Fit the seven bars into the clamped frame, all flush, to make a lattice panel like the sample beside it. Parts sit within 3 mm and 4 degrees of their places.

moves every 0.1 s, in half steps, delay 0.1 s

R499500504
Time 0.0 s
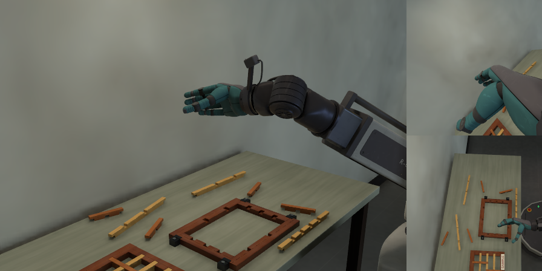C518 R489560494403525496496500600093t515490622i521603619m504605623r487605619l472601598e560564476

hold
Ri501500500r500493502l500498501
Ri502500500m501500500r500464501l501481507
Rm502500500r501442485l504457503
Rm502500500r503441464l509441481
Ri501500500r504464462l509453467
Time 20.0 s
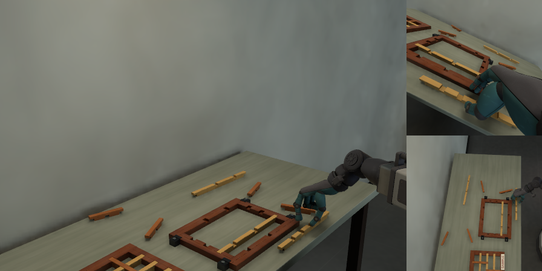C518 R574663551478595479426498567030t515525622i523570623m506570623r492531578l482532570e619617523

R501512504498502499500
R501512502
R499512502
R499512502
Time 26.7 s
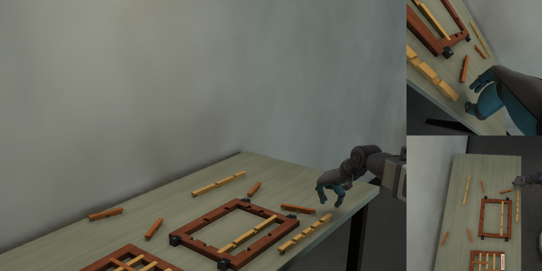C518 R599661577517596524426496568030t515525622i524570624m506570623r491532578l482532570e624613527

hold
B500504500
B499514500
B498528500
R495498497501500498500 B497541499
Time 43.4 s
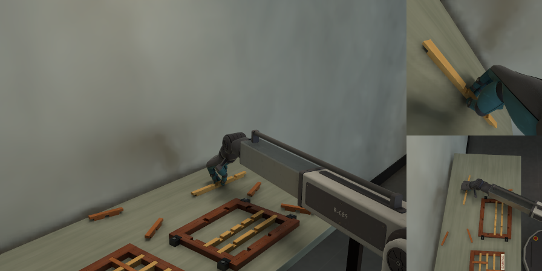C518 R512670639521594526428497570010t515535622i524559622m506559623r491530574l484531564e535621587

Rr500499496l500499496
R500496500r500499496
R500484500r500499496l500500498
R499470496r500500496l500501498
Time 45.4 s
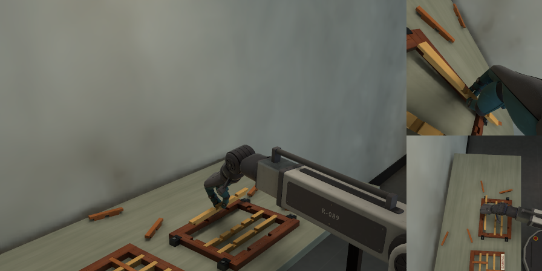C518 R510659567520594527425497566010t514534622i524559622m506559623r492528565l483531556e539612521

R508520463
R505514481
R502508494
hold
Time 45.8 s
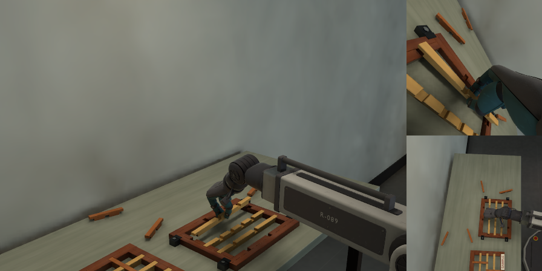C518 R512663560520594527424498565010t514534622i524559622m506559623r492528565l483531556e541615512

hold
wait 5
R499502504498504501500
R501506504496508501500
R501506504
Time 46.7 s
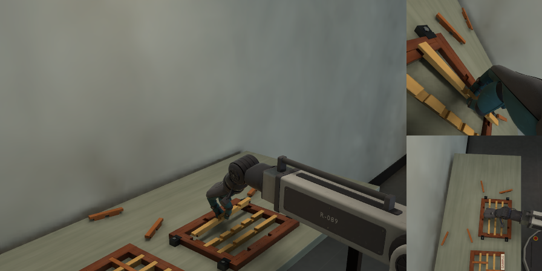C518 R511663560520595525425498567010t514534622i524559622m506559623r492528565l483531556e541615513

R499508502498502499500
R500512500
R500518500
R499522502
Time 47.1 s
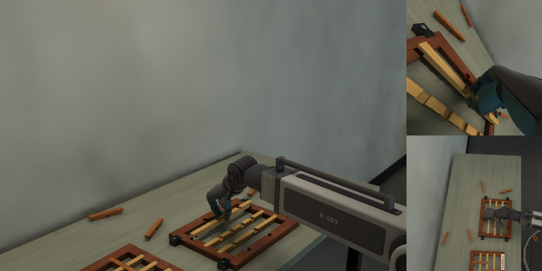C518 R512665560521595523427499568010t514534622i524559622m506559623r492528565l483531556e540616513

R499520502t502514495r500501498
R499512502
hold
hold
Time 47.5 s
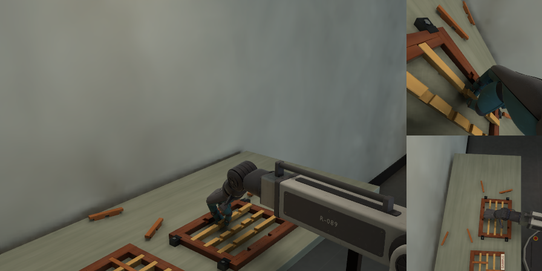C518 R512669560521595524427499568010t514534622i524558622m506559623r492529564l483531556e540619513

R500504500
R500506500
hold
R499502504
hold
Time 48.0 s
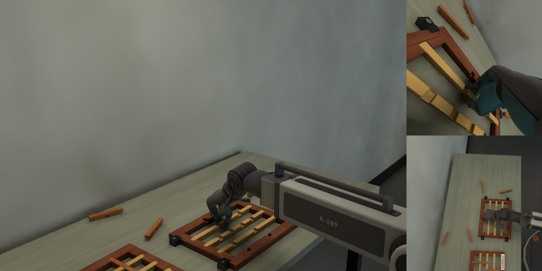C518 R512670560521595524427499568010t514534622i524558622m506559623r492529564l483531556e540620513

R499500502
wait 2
R499502502t501507498i499497499m500497499r500500499
R499504502t500501500i500501500m500501500r500500499l500500499
R499502502t500499500r499500500l500500499
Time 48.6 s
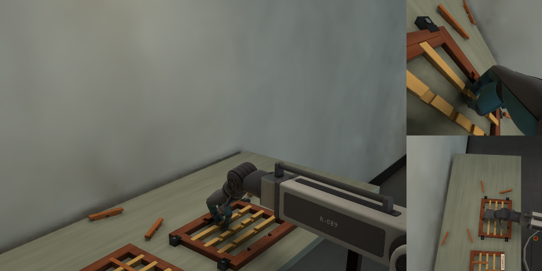C518 R512670560521595524427499568010t514534623i524559622m506559623r492529564l483531556e540620513

R499500502i500501500m500501500r499500500l500500501
Rt500499500i500501500m500501500r500501500l500500501
Rm500501500r501500500
Rt500496500i500505501m500505500l500500501
Rt501493499i500509501m500508500r500500503l501499505
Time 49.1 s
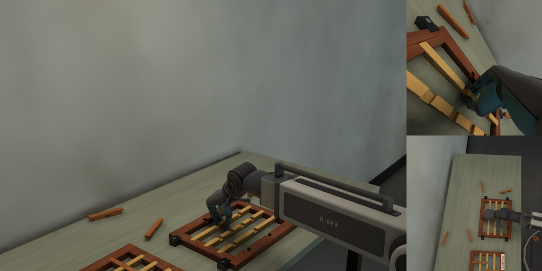C518 R512670561521595523427499568014t514532623i524560622m506561623r492529565l483531556e540620514

Ri500509500m500508500l500499508
Ri500505500r499502509l500500506
Rl499501509
R500498500r499501507
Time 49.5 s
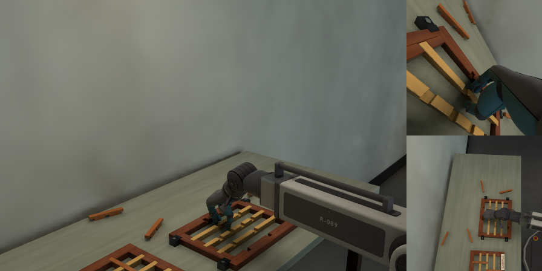C518 R511670561521595524427499568029t515525622i524569624m506570623r492530570l482530562e540620514

R500488500l500501505
R499476502r500501502
R499466502l500501502
R499460502
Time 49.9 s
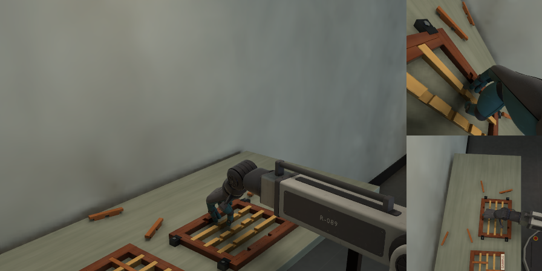C518 R511667560521595523427499568030t515525622i524570623m506570623r491531577l482531569e540618513

R499462502
R499470502
R501484502
hold
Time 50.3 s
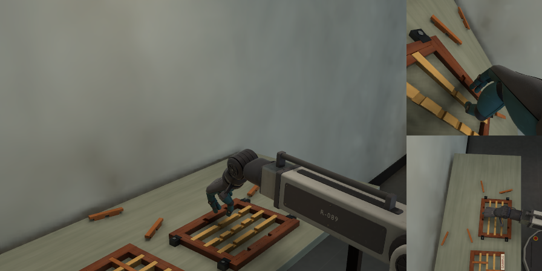C518 R511659560521595523427499568030t515525622i524570623m506570623r491532578l481532570e540612513

R499500502
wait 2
Rt500496501i500505500m500497499
Rt499486503i497516500m499488495
Rt500475502i495526498m499475481
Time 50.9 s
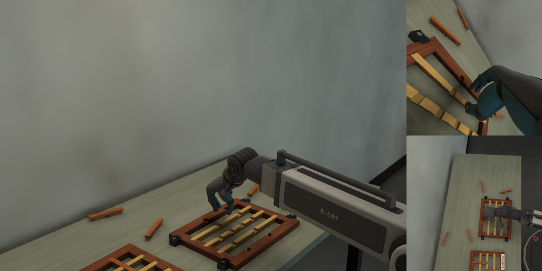C518 R512659561521595524427499568032t515524622i524571623m506570623r491532578l481532570e540611514

Rt500474499i495526495m499475474
Rt501479497i495517495m502481473
Rt500488498m501492484
Ri498503499m501495491
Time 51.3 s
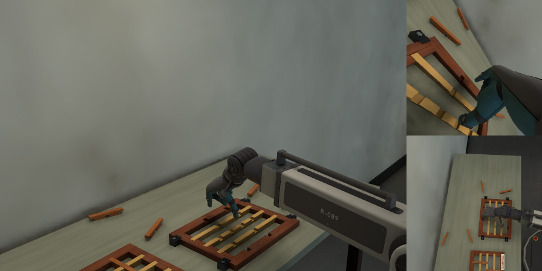C518 R512659561521595524427499568060t515496623i518601620m506541596r491532578l481532570e540611514

Rm500498496
R498500501t500502500i499498501
R489496501500496500500t500506500i499495502
R476492504500492500500t500508500i499492502
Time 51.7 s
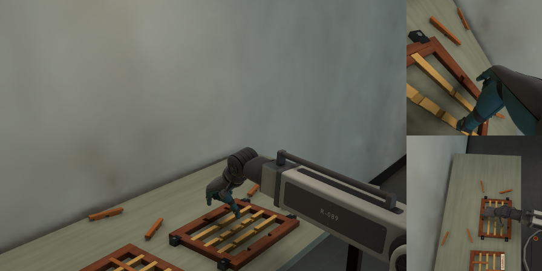C518 R511659561521595524427499568064t515491622i516603619m506537587r491532578l481532570e540611514

R455492505502488501500t500510499i500491502
R438494507502482501500t500510500i500490502
R420498506504478501500t500511500
R406500504504474501500t500510500i500495501
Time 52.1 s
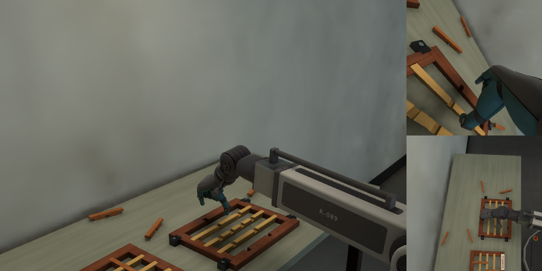C518 R503657561519595526421499561047t515502622i515592621m506537587r491532578l481532570e534610515

R399502500504472501500t500509500i500494501
R398502496503470503500t500506500i500491501
R403508493503472503500t500505500i500489500
R409514493503474503500t500504500i500489500
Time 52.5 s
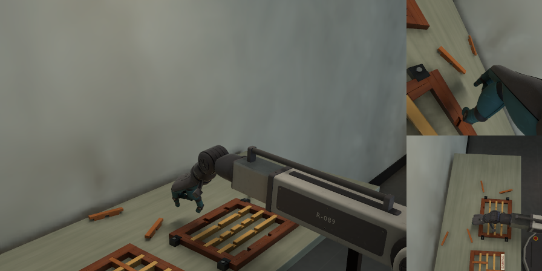C518 R482657561513594532410497544032t515513622i515583623m506536587r491532578l481532570e520611519

R425518493503478503500t500505500i500490500
R440520491503482503500t500506500i500496500
R460518494501488502500t500507500i500497500
R476514498t500497500i500496500
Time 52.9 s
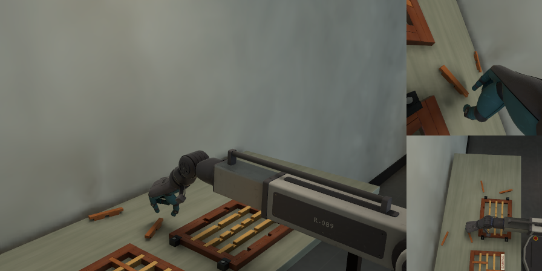C518 R465661559506593536405495530020t515519622i515571623m506536587r491532578l481532570e509614520

R490508499500498500500t500502499i500492499m500499498r500499498l501500499
R498502499500498500500t500502500i499500500m500500499r500499500l501500501
Rt500503500i500500499
Rt501507499i501496500m500499499r500499498l501500499
